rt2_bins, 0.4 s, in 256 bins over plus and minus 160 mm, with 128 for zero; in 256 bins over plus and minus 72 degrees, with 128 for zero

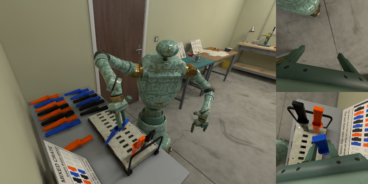R 598 -365 1009, 39 18 -91, 77 -60 21, 35. L 339 326 627, 0 0 -100, 0 100 0, 110. Base. Camera 1149 -400 1515, -85 16 -49, 16 99 6

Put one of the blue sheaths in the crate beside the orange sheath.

0 146 160 137 149 127 107 255 128 128 128 128 128 128 0 128 128 128
